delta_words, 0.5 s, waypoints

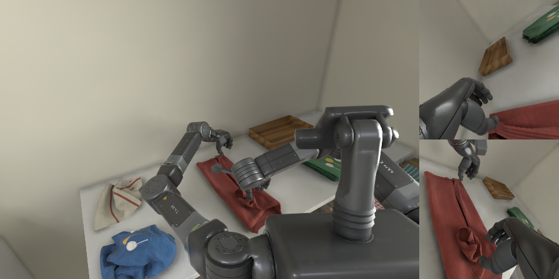R 122 598 626, 6 99 10, 41 -12 91, 35, tips 15 22 124, 21 72 125, 4 72 125, -13 72 122, -27 74 109. L 44 610 918, 16 97 18, -64 24 -73, 36, tips 15 -22 124, 21 -72 125, 4 -72 125, -13 -72 122, -27 -74 109. Base. Camera 675, -2 51 86, 100 5 0

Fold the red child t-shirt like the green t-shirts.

R right 27 up 30 away 29 tipnear 6 ccw 3 tipleft 3 close 1t500500500i500500500m500500500r500500500l500500500 L right 9 up 27 near 12 tipnear 10 tipleft 9t500500500m500500500r500500501l500500500 B500500500
